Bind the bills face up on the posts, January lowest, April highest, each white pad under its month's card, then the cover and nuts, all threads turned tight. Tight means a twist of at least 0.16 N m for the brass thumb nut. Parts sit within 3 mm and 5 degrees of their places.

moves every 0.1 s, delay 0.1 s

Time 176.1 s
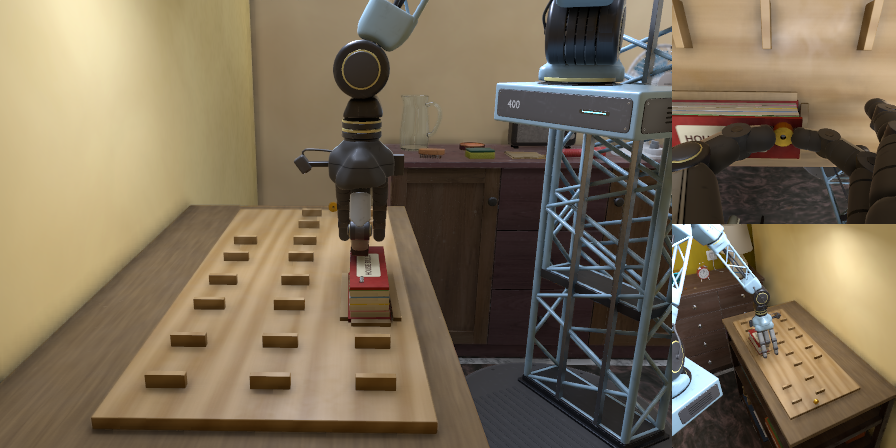C517 R509574463500600500521500598014t500479657i530595676m500517660r470595676e574409465

R500500500500541500500
R500500500501534500500
R500500500501526500500e512510486
R500500500500519500500
R499500501500511500500
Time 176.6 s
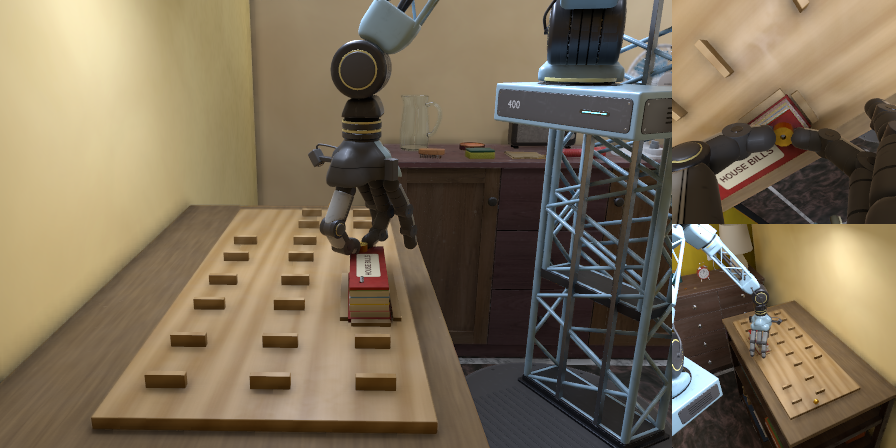C517 R509574463500600500571500571014t500479657i530595676m500517660r470595676e580414457

R499500501500504500500
hold
hold
R500499501500511500500
R500500501500521500500
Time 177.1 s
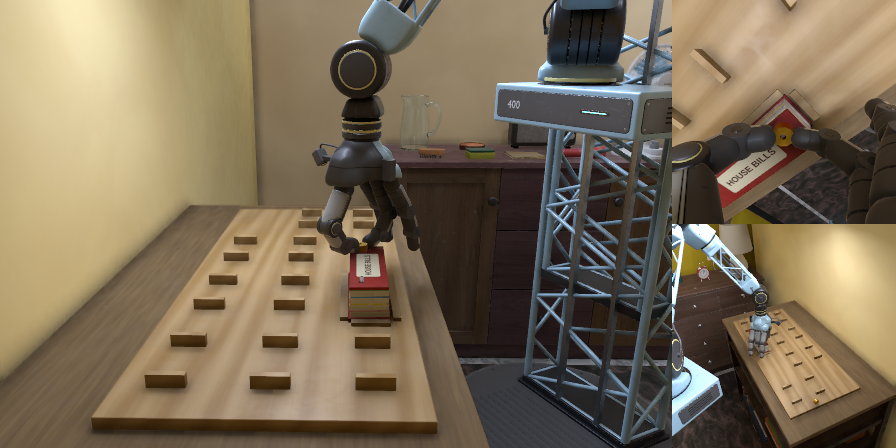C517 R509574463500600500577500564014t500479657i530595676m500517660r470595676e581415456

R500500500500526500500
R500499500500526501500
R500499500500523501500
R500500500500517500500e507507492
R499500500500510500500t500516491m500471480
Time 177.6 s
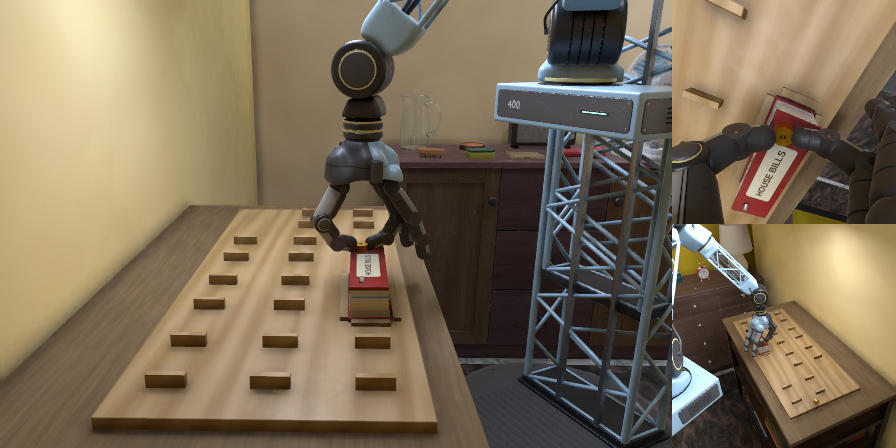C517 R509574463500600500596500528014t500479657i530595676m500517660r470595676e585418452

hold
hold
R500499500499516500500
R500499500500529500500
R500500499500523500500
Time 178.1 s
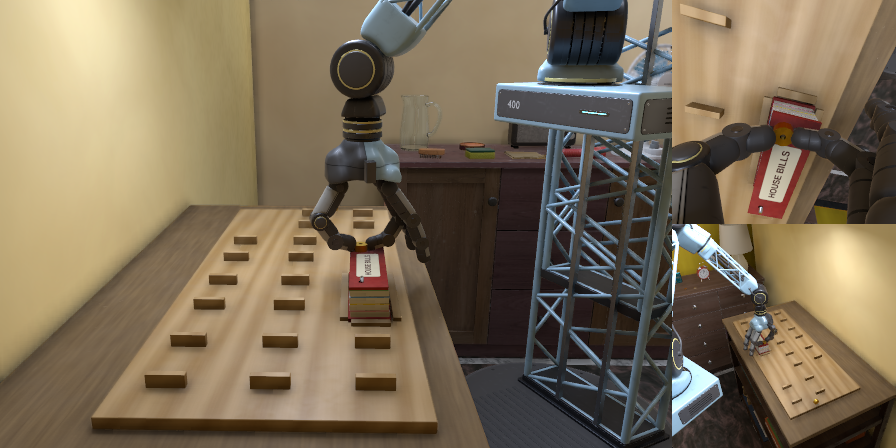C517 R509574463500600500600500505014t500479657i530595676m500517660r470595676e587420450

R500500500500510500500
hold
hold
Rt500512494m500477486
R499499500t500504498m500491496
